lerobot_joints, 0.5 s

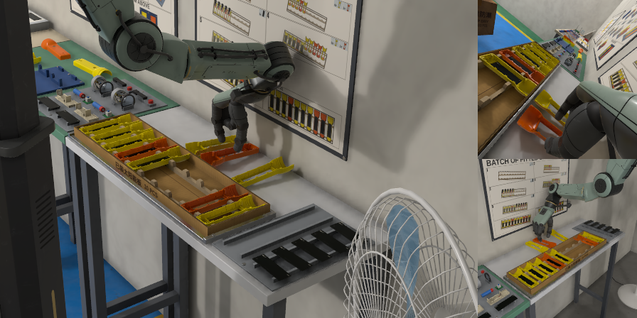R joints 39 21 59 37 -87 -103, 521 -202 47, 0 0 -100, 50 87 0, 23, tips 19 27 148, 19 85 150, 8 52 90, -13 48 80. Torso joints 829. Base. Camera -1048 -807 870, 83 31 -46, 36 -93 2
{"j1.pos": 38.7, "j2.pos": 21.0, "j3.pos": 58.9, "j4.pos": 36.5, "j5.pos": -87.4, "j6.pos": -102.9, "grip.pos": 20, "thumb_x.pos": 19.2, "thumb_y.pos": 26.8, "thumb_z.pos": 148.5, "index_x.pos": 19.5, "index_y.pos": 85.4, "index_z.pos": 150.1, "middle_x.pos": 8.3, "middle_y.pos": 52.4, "middle_z.pos": 89.7, "ring_x.pos": -13.4, "ring_y.pos": 48.2, "ring_z.pos": 79.7, "t1.pos": 828.9, "forward.pos": 0.0, "left.pos": 0.0, "turn_left.pos": 0.0}

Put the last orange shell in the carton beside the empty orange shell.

{"j1.pos": 38.7, "j2.pos": 22.4, "j3.pos": 52.0, "j4.pos": 37.0, "j5.pos": -82.5, "j6.pos": -106.6, "grip.pos": 19, "thumb_x.pos": 19.0, "thumb_y.pos": 27.0, "thumb_z.pos": 148.5, "index_x.pos": 19.2, "index_y.pos": 85.0, "index_z.pos": 150.1, "middle_x.pos": 8.2, "middle_y.pos": 52.7, "middle_z.pos": 89.5, "ring_x.pos": -13.4, "ring_y.pos": 48.2, "ring_z.pos": 79.8, "t1.pos": 828.9, "forward.pos": -0.1, "left.pos": 0.0, "turn_left.pos": 0.0}
